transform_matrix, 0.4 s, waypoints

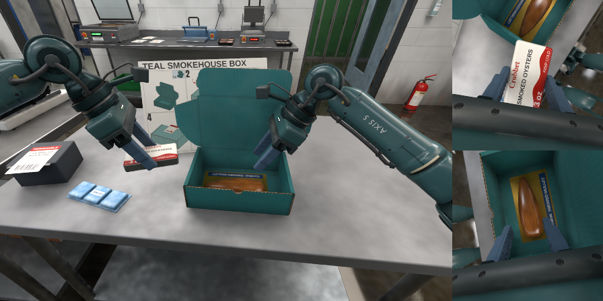R 510 -39 113, -1 49 -87, 100 0 0, 50. L 445 194 159, 15 -41 -90, -94 -35 1, 57. Base. Head 5 36. Camera 117 8 412, 81 7 -58, 8 -100 0
right matrix: -0.002 1.000 -0.006 0.510 0.872 0.005 0.489 -0.039 0.489 -0.005 -0.872 0.113; gripper: 0.050
left matrix: 0.316 -0.938 0.145 0.445 -0.842 -0.348 -0.413 0.194 0.438 0.008 -0.899 0.159; gripper: 0.057
base: 0.000 0.000 0.000
head: 0.084 0.620

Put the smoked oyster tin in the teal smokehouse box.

right matrix: -0.005 1.000 -0.008 0.520 0.878 0.008 0.479 -0.179 0.479 -0.005 -0.878 0.191; gripper: 0.028
left matrix: 0.064 -0.997 0.031 0.506 -0.899 -0.071 -0.432 0.045 0.433 0.000 -0.902 0.123; gripper: 0.048
